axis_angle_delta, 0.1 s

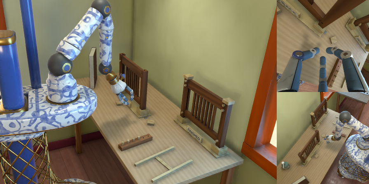R 435 145 843, 53 -1 -85, 27 -94 18, 22, tips 0 -19 147, 17 9 147, -16 9 147. Base. Camera -12 -1296 1635, 30 85 -44, 95 -32 4

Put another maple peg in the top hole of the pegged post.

position: -0.1 -5.2 -1.4; rotation: 0.11 0.98 -0.19 7.9; gripper: 2.2; thumb: 0.0 0.0 0.0; index: 0.0 0.0 0.0; middle: 0.0 0.0 0.0
base: 0.0 0.0 0.0
